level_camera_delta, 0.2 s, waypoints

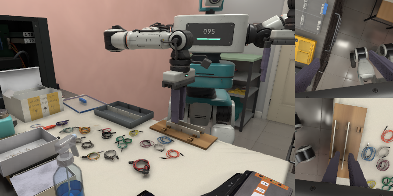R 105 275 630, 0 100 0, -65 0 -76, 22. L 489 149 685, 0 100 0, -97 0 24, 128. Camera 331, 0 31 95, 100 0 0

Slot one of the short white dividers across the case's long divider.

R499519500 L500500500
